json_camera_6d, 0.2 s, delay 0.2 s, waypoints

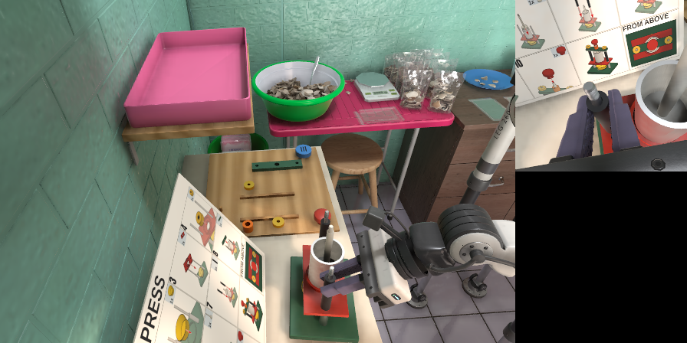R 119 187 575, -74 46 49, 9 -66 75, 16. Base. Camera 678, -5 -75 -65
{"arm": {"position": [0.119, 0.187, 0.575], "rotation": [-0.663, -0.600, -0.448, 0.089, -0.657, 0.749], "gripper": 0.016}, "base": [0.000, 0.000, 0.000]}

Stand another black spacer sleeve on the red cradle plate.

{"arm": {"position": [0.120, 0.188, 0.575], "rotation": [-0.670, -0.594, -0.446, 0.088, -0.660, 0.746], "gripper": 0.025}, "base": [0.000, 0.000, -0.001]}
